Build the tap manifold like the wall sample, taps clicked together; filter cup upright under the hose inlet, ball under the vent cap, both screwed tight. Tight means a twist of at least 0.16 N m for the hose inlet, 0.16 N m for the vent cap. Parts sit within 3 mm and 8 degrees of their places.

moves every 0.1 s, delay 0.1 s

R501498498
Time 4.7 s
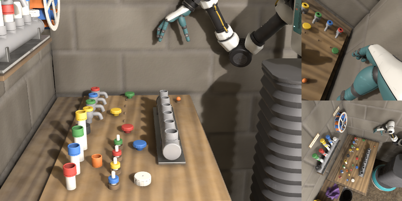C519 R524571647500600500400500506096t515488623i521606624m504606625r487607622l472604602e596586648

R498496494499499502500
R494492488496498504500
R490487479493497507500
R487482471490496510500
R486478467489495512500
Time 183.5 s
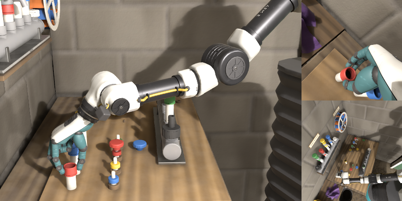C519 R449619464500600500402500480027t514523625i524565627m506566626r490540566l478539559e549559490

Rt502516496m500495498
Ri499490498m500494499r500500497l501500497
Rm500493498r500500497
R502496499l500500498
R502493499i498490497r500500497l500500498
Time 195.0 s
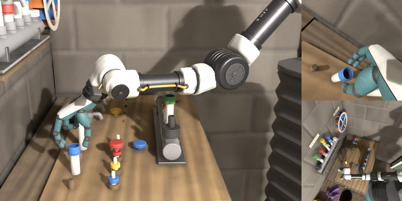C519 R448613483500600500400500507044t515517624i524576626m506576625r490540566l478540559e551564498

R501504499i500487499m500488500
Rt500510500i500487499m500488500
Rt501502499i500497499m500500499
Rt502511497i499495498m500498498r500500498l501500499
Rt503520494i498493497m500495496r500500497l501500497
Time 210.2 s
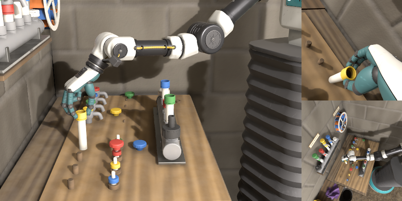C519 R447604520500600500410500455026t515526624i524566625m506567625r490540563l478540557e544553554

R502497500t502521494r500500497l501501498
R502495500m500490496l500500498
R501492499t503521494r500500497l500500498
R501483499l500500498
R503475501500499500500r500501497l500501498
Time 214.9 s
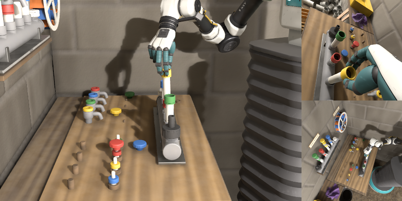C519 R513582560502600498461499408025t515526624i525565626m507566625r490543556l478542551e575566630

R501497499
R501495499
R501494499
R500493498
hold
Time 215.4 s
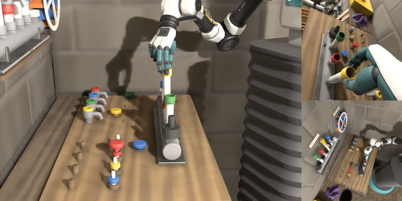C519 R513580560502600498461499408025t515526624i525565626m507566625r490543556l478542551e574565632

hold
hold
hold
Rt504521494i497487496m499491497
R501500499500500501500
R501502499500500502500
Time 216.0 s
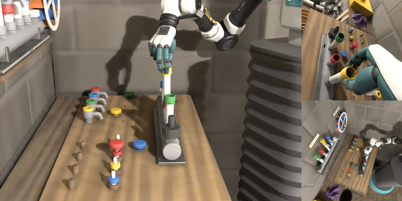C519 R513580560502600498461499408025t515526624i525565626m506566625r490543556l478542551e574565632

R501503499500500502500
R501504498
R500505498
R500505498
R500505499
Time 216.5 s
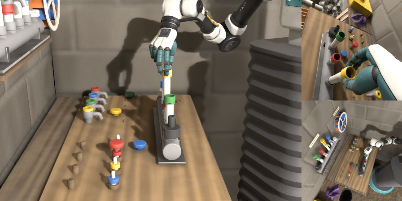C519 R513582560500600498461498408025t516526624i524565626m506566625r490543556l478542551e577566631

R500505499
R500503499
hold
hold
R501502498
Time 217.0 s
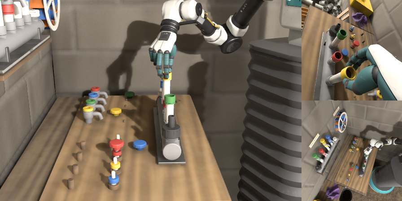C519 R513584560500600498461498408025t516526624i524565626m506566625r490543556l478542551e578567630

R501506498t503532488i497481493m500486495l501500501
R501509498t504540482i496477491m500482492
R500508499t505541481
R500508499t505542480i495475490m499480491
R500511499501500500500t505541481
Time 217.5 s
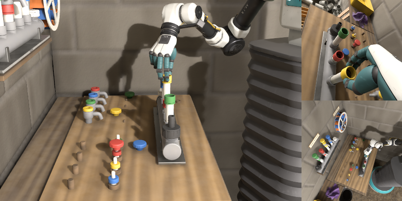C519 R513587560499600497461497408024t516527624i524565626m507566625r490543556l478542551e580569628

R500514499
R500516500i498476491l500500499
R500516501
R500515501
hold
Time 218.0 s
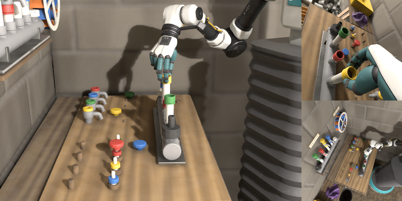C519 R513588559498600497461497408024t515526624i522564625m505565624r490543556l478542551e581571627

hold
R500506501t502523493i499488497m500490497
R500499501t500501500i500500501m500499500
R500498500t500498500i500502500m500502500
Rt500497500i499504500m500504500
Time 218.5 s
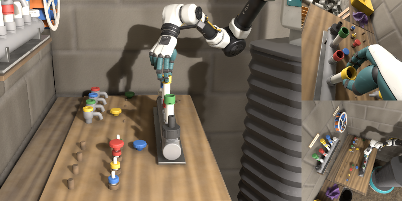C519 R513588560499600498461498408027t516524625i523566626m505565624r490543556l478542551e580570628

Rt499491499i499510499m500511500r500499502l500499501
Ri500511499m501512501r500497503l501497503
Rt499495500i501507499m501506501r500498506l500498504
Ri501503500m501502501r500499504l501498504
R500497498l500499505
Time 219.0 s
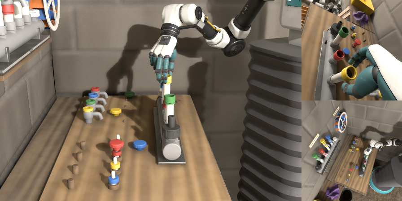C519 R514588560500600498461498408046t515515624i523577625m506577625r490540561l478539555e580570628

R500494499t500499500i501502500m500502500r500500502
R499485499500501500500t500499500i501501500r500500502l500501503
R497478501500503500500r500500502l501500502
R486484507500509500500r500500502
R475497513500515500500r500500502
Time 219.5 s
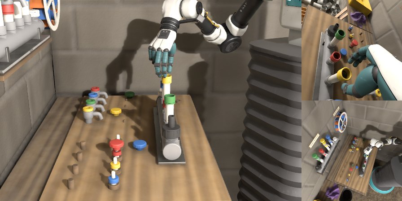C519 R511581561500600498456498410049t515515624i524579625m506579625r490540564l479539559e576565632

R468508518500519500500r500500502
R467511519501519500500
R466513520501519500500
R466514520501520500500
R466515521500520501500
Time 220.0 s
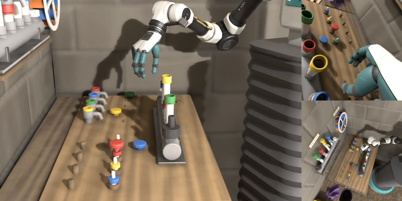C519 R494587572500600499428499430049t515514624i524579625m506579625r490540566l479539560e574565631

R466515523501520501500
R466516525501520501500
R465516525501520500500
R464517526501520500500
R463517527501520500500
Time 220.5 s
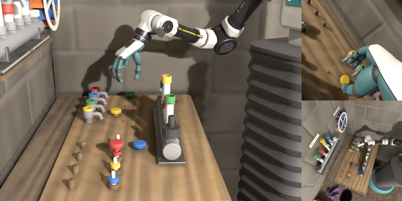C519 R476596585500600499408500460049t515514624i524579625m506579625r490540566l479539560e570568624

R463518528500519501500
R462519530500519501500
R461520532501520500500
R460520532501519500500
R461519531501518501500
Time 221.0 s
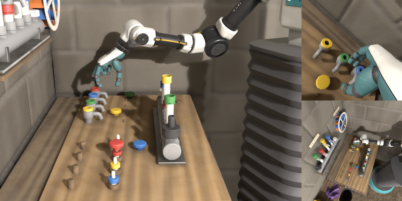C519 R455607601501600499400501493049t515514624i524579625m506579625r490540566l479539560e559567613

R463518531501517501500
R470515525501514500500
R478511518501510501500
R489505508501505501500
hold
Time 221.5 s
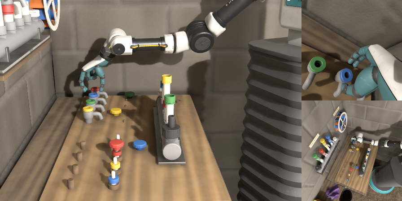C519 R441615613500600500401501514049t515514624i524579625m506579625r490540566l479539560e546560603

R501497500
hold
hold
R502502500
R503507502
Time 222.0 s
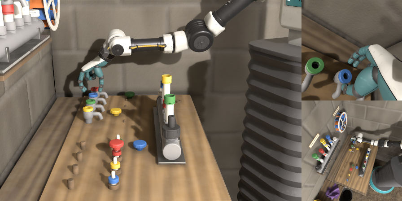C519 R441615613500600500401500515049t515514624i524579625m506579625r490540566l479539560e545560603

R503510502
R503510501t500506500i500494500m500494500
R502506499t500512500i500488500m500488500
R502503499t500512500i500488500m500488500
R501500499t500511500i500488500m500488500
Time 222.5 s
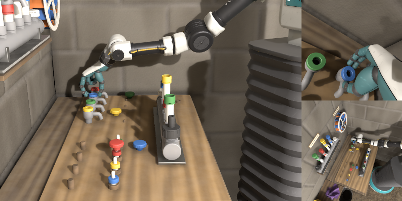C519 R442620614500600500401500515031t515523624i524569625m506569625r490540566l479539560e545560602

Rt501502500i499499500m500499500
Rt501512497i499496499m500496498r500500498l500501498
Rt503522493i498493497m500493496r500500497l501500497
Rt502524492i498489496m500490495l501500497
Rt502525492i498487496m499488495r500500497l501500497
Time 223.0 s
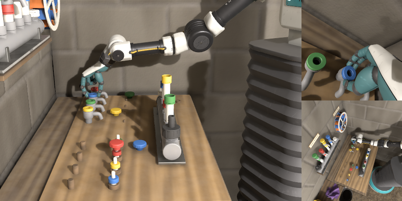C519 R442620614500600500401500515028t515524624i524568625m506567625r490540564l479539557e545559602

Rt502524493r500500497
R502497499l500500498
R502495500m500488496r500500497l500500498
R502491500
R504483499r500501497l500501498
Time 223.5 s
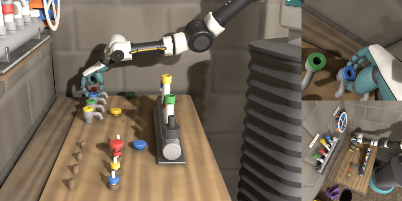C519 R442619614500600500401500515028t515524624i523567625m506567625r491540559l479539554e545560602

R509475496
R520473490
R532475485t501525493r499501499l500501499
R540476481
R543473479
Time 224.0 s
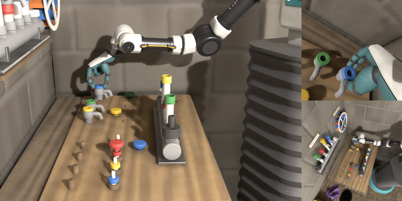C519 R451609609500600501401500515028t515524624i523567625m506567625r490541557l479541552e554565609

R544472477r500501499l500501499
R545470477
R545469477
R544469478
R544469477
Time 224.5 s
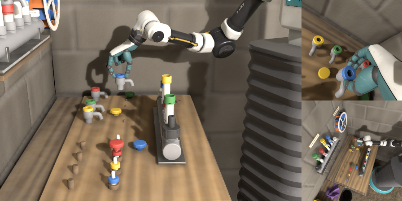C519 R473595598499600500401499515028t514524624i523567625m506567625r490542556l478542551e569570621

R544469477
R544472476
R546474476500499499500
R547480475
R548486475
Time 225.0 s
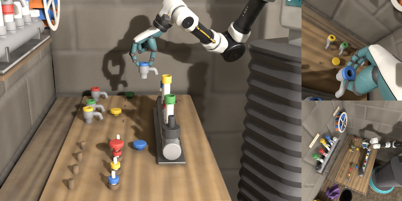C519 R499580586499600500401499514028t514524624i523567625m506567625r490542556l478542551e581576617

R542494478
R533499482
R521501488
hold
R501500499
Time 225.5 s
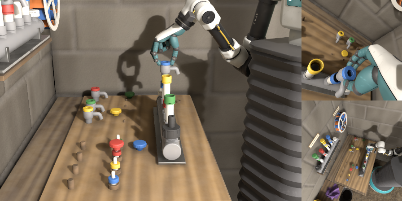C519 R513579579500600500401500514028t514524624i523567625m506567625r490542556l478542551e592584597

hold
hold
hold
R501498497
R501498496
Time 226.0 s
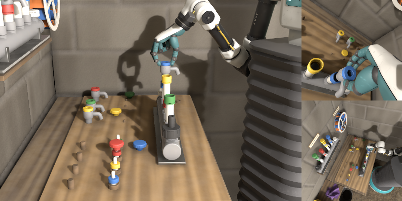C519 R513579579500600500401500514028t514524624i523567625m506567625r490542556l478542551e592584597

hold
hold
hold
hold
R500501499501502500500
R500502499501503499500
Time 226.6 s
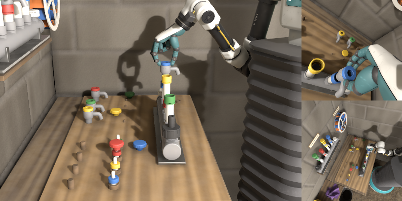C519 R513579579500600501401500515028t514524624i523567625m506567625r490542556l478542551e592584595

R500503498501502499500
R500504498
R500504499
R500504500
R500504499
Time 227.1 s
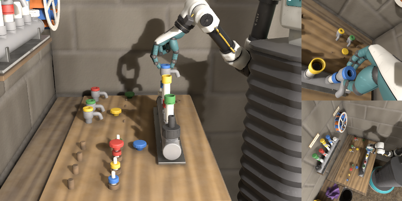C519 R513582579501600501401501516028t514524624i523567625m506567625r490542556l478542551e594585594

R501504499
R501503498
R500503498
hold
hold
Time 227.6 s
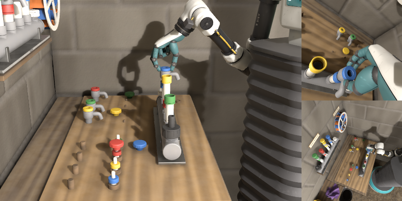C519 R513584578501600501401501516028t514524624i523567625m506567625r490542556l478542551e595585594

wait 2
R501499499
R501499500
hold
R500498500
hold
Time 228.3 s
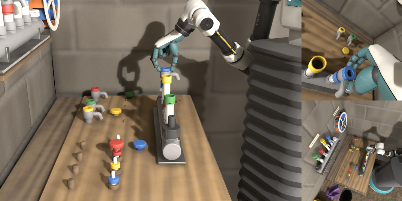C519 R513584579501600501401501516028t514524624i523567625m506567625r490542556l478542551e595585595

hold
hold
R501502498t504536486i498483495m500483493
R501506498t505541481i498479493m500480491r500501500
R500508499t505542481i497478493m499479491
R500508499
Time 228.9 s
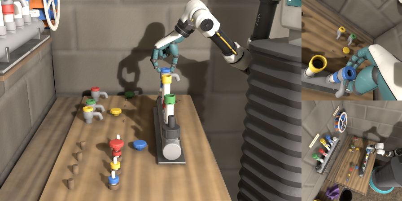C519 R513586579501600501401501516026t514525624i525567625m507567625r490543556l478542551e597585595

R500508499t504535486i497482494m499481492r499501499
R501511499t504534487i498483495m500482493
R500515500t505538484i497481494m500480492
R500517499t506542481i496478492m499479491
hold
